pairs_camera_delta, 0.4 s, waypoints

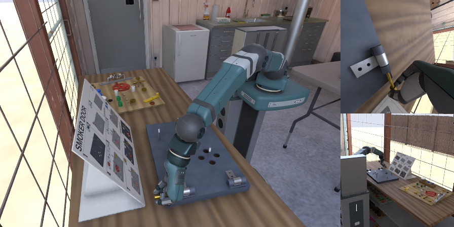R -37 246 615, -61 55 57, 23 81 -54, 3, tips 16 34 124, 16 59 125, 7 45 62. Base. Camera 581, 1 -85 -53

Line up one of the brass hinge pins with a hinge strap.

position x=+17 y=-2 z=+4 rotation rx=-0.1 ry=-0.1 rz=-0.1 grip=-3 thumb thumb_x=+1 thumb_y=+17 thumb_z=-6 index index_x=+3 index_y=-17 index_z=-7 middle middle_x=+0 middle_y=+0 middle_z=+0 | base forward=+0 left=+0 turn_left=+0.0
